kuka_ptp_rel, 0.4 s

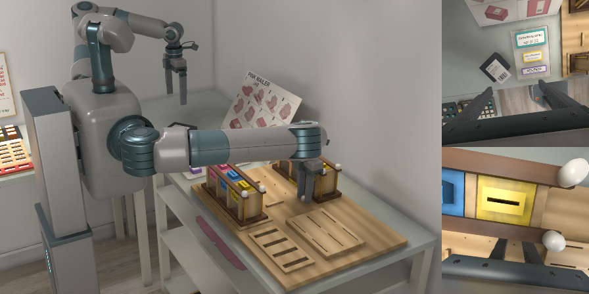R joints 90 22 -110 78 -86 70 -125, 691 -123 34, 0 0 -100, 1 -100 0, 34. L joints -22 115 24 120 110 -79 38, 455 445 269, 0 0 -100, 0 -100 0, 128. Torso joints 702. Base. Camera -305 -1423 1040, 41 80 -45, 89 -46 -1

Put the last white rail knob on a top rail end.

R: PTP_REL {A1 0.03, A2 -0.01, A3 0.00, A4 0.10, A5 0.00, A6 0.06, A7 0.17}
R: GRIP(0.0)
